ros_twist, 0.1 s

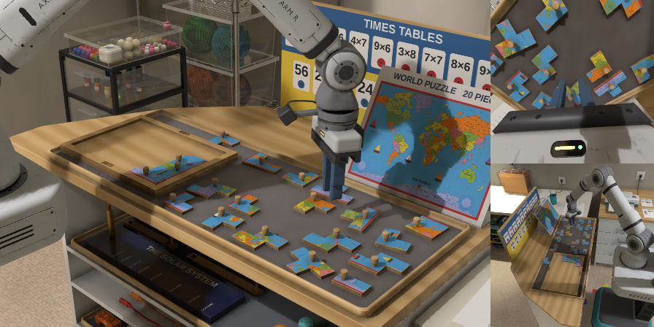R 531 -357 78, 0 1 -100, 49 87 1, 22. Base. Camera -355 -1034 667, 63 64 -44, 71 -71 0

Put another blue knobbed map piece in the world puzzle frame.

twist: {linear: {x: 0.028, y: -0.213, z: -0.018}, angular: {x: -0.02, y: -0.03, z: -0.67}}
gripper: {position: 0.023}
cmd_vel: {linear: {x: 0.000, y: 0.000}, angular: {z: 0.00}}
